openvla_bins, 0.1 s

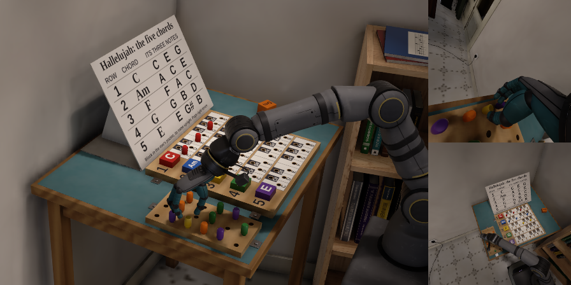R -57 153 1385, -7 85 52, -98 4 -21, 26, tips 12 20 104, 20 58 105, 6 58 105. Base. Camera 918, 7 -85 -52

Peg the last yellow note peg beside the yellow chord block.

128 132 131 128 128 128 73 128 130 128 128 126 128 128 126 128 128 128 128
